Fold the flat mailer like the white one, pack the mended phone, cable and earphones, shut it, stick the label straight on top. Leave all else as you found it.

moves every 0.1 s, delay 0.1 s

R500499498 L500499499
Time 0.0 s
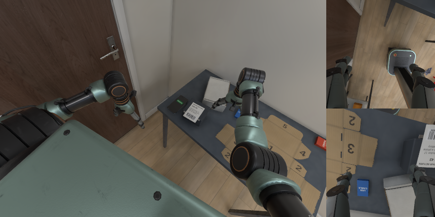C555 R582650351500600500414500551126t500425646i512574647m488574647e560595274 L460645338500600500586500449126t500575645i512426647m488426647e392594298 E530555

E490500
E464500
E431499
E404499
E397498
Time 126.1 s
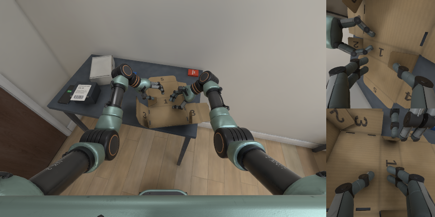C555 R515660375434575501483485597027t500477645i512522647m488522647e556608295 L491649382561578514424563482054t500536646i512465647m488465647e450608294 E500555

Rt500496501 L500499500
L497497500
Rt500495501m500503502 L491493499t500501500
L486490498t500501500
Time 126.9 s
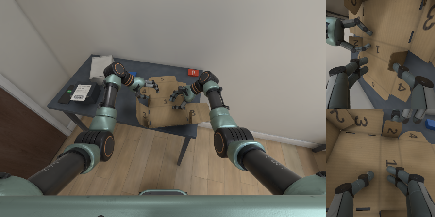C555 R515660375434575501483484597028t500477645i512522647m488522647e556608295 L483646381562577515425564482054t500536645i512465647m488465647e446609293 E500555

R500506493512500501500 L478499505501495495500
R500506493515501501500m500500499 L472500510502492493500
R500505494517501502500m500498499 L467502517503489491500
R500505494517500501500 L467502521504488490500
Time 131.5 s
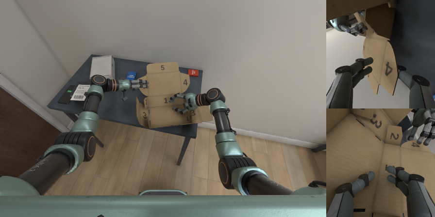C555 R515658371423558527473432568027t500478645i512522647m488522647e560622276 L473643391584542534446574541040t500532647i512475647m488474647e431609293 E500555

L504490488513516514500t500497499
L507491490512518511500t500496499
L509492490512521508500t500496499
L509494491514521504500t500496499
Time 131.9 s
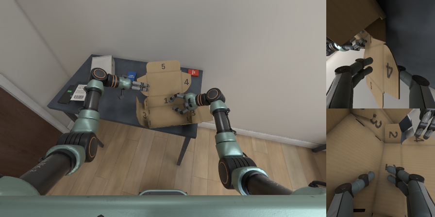C555 R515658371423558527473432568027t500478645i512522647m488522647e560622276 L475639386581553524446552566038t500530646i512475647m488474647e432609293 E500555

Rt500487503 L508497491516519501500t500496499
L507499490516519501500
L507498490514519502500
L508498490511517504500
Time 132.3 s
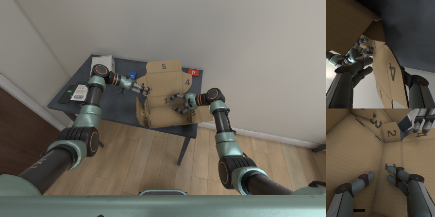C555 R515657371423558527473432568027t500478645i512522647m488522647e560622276 L478638382584553512467534588035t500527645i512475647m488475647e434607296 E500555

L508498491507514505500t500497500
L505499494503508504500
hold
Rt500488503 L502500499
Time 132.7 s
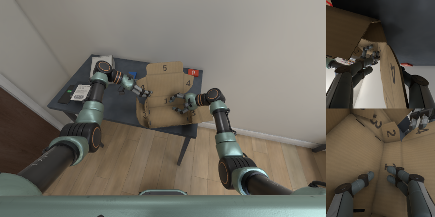C555 R515657371423558527472432567027t500477645i512522647m488521646e560622276 L481637379582557501483522596035t500527646i512475647m488475647e436604299 E500555

Lt500496499
Lt500498500i500504500m500504500
R500507498500501500500m500502501 L501500501499499501500t500499500i500505500m500505500
R500507498501501500500 L501500503499498501500i500505500m500505500
R500507498502500500500t500488503 L500500504i500505500m500505500
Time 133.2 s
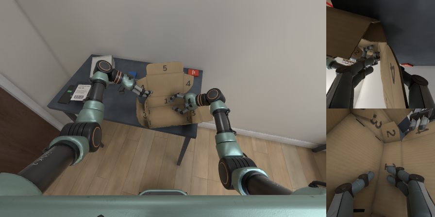C555 R515657371423558528473431567027t500477645i512522647m488521646e560622275 L481637379582557501483522596032t500527646i512478647m488477647e436604299 E500555

R499506498503500500500t500488503 L499500504499498500500i500505500m500505500
L499500504499497501500i500505500m500505500
L499500505i500505500m500505500
Rm500499500 L499500504500498501500i500505500m500505500
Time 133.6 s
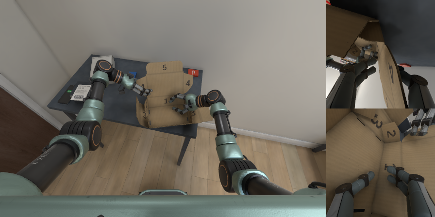C555 R515657371423556530473428564027t500478645i512522647m488523647e560623274 L480638381582558503480523595026t500526646i512483647m488483647e436603299 E500555

L498500504500498501500i500505500m500505500
Li500505500m500505500
L499500501500499500500i500505500m500505500
Li500505500m500506500
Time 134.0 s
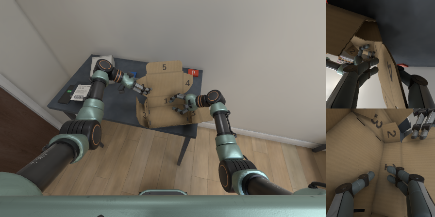C555 R515657371423556530473429564027t500478645i512522647m488522647e560623274 L480638382581559505478523595020t500526646i512489647m488489647e436603300 E500555

Li500505500m500506500
R500504498 L500499500t500495499i500502499m500502499
R500499497 Lt500486495i500508495m500507495
R503489494t500489502 Lt500476490i500515491m500514491
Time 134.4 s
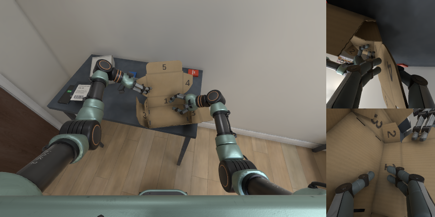C555 R515657371423556530473429564027t500477645i512522647m488522647e560623274 L480638382581558505478523595013t500525646i512494647m488495647e436603300 E500555

R506479490499500500500 Lt500474487i500518489m500518489
R511472489495502500500t500496500 Lt500480490m500512493
R514471490490504501500t500506499 Lt500479490i500518490m500513494
R516477492482506501500t500509499 L501498496502500500500
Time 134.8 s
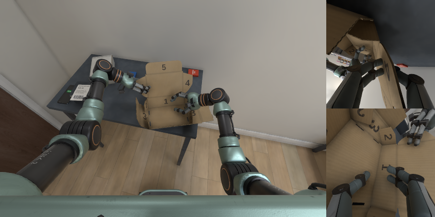C555 R517650367424558529473431567037t500467647i512522647m488522647e562623270 L480638382581558505478523595000t500515642i512498643m488502642e436603299 E500555

R517485494475507501500t500508499 L501498495503500501500
R518489494470508501500t500504499 L501498493505500501500t500478489i500519490m500513493
R517490494470509502500t500502499 L501497492506500501500
R517490494471509502500 L501497490506500500500
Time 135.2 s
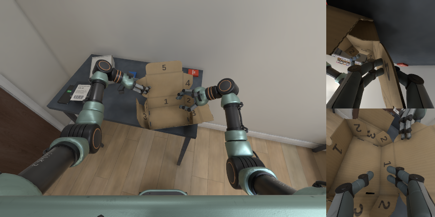C555 R524644364425564517482456588029t500476646i512522647m488522647e567621276 L480637380581559507477520595000t500515643i512498644m488502642e436606296 E500555

R518490494471509501500 L501496490506500500500
R519491495472508501500 L501497490506500501500
R522493495476507503500 L501498492506500501500
R529498494485504506500 L501498493505500500500
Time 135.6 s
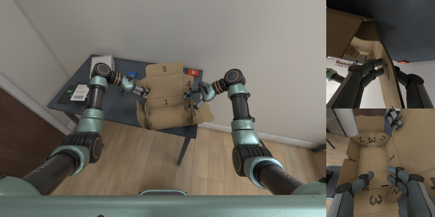C555 R531640362425566500494494600028t500477646i512522647m488522647e572615284 L480636377580559512477511597000t500515643i512499644m488502642e436611291 E500555

R535502494495502507500 L501498495504501500500
R532504495502500507500
R524504497504500506500 L500499498
R512502498503500503500
